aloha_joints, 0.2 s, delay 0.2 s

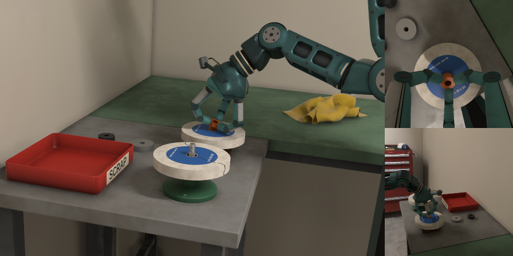R joints 33 -22 127 29 -64 123, 336 -119 71, 21 -21 -96, -95 -28 -15, 22, tips 0 -21 135, 16 9 135, -16 9 135. Torso joints 791. Base. Camera 365 1029 434, 2 -95 -31, -100 -4 6
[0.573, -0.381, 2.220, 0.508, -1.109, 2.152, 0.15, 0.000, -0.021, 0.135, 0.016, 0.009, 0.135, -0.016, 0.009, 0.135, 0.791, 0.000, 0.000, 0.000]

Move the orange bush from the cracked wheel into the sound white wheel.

[0.586, -0.355, 2.217, 0.512, -1.178, 2.184, 0.05, 0.000, -0.013, 0.131, 0.004, 0.001, 0.126, -0.004, 0.000, 0.126, 0.791, 0.000, 0.000, 0.000]
